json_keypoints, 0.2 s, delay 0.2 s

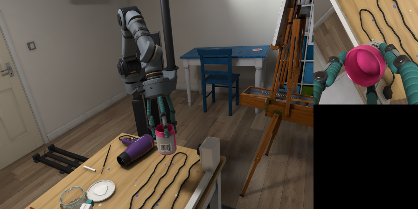R 644 187 236, 40 11 -91, -20 -96 -21, 72. Base. Camera 1371 303 673, -90 -17 -40, -12 98 -13
{"arm": {"points": [596.3, 173.1, 345.4, 653.1, 230.6, 245.4, 634.6, 142.5, 226.6]}, "base": [0.0, 0.0, 0.000]}

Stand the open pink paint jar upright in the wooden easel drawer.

{"arm": {"points": [594.9, 172.7, 346.6, 651.3, 226.5, 246.1, 634.4, 146.1, 228.7]}, "base": [8.4, 19.3, 0.249]}
